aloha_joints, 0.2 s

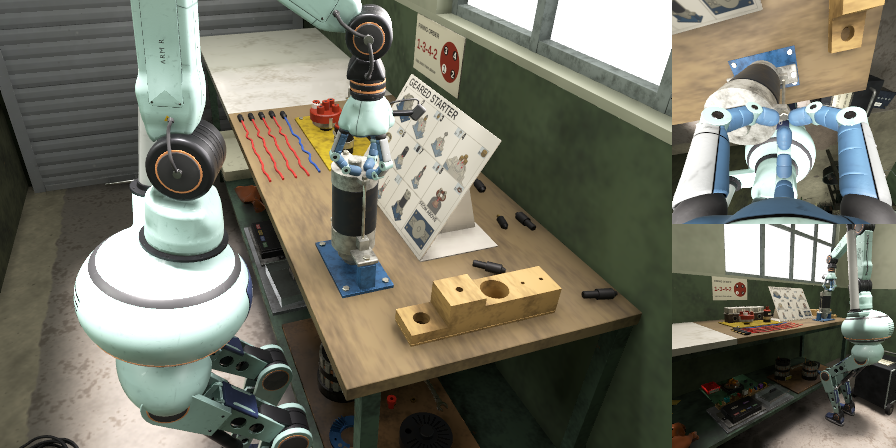R joints 20 -15 128 4 57 110, 264 -97 1027, 0 -1 -100, -67 -75 0, 13, tips 0 -14 132, 13 7 133, -12 7 132. Torso joints 216. Base. Camera -69 -933 1509, 26 79 -55, 95 -31 0
[0.353, -0.256, 2.239, 0.066, 0.988, 1.917, 0.09, 0.000, -0.014, 0.132, 0.013, 0.007, 0.133, -0.012, 0.007, 0.132, 0.216, 0.000, 0.000, 0.000]

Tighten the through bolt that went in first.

[0.357, -0.252, 2.235, 0.072, 0.995, 1.412, 0.09, 0.000, -0.014, 0.133, 0.012, 0.007, 0.133, -0.013, 0.008, 0.133, 0.216, 0.000, 0.000, 0.000]
